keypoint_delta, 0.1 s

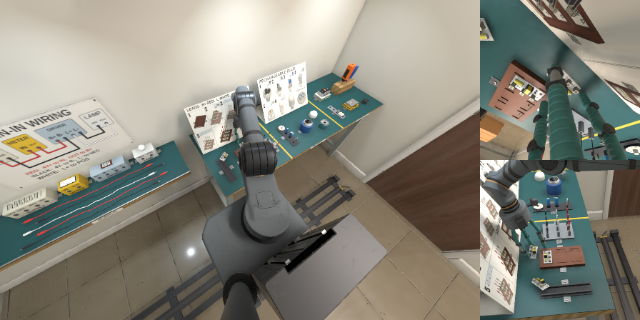R 34 868 678, 12 95 -28, -38 31 87, 72. Camera 893, 0 85 53, 100 0 0

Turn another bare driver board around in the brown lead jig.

R500500501
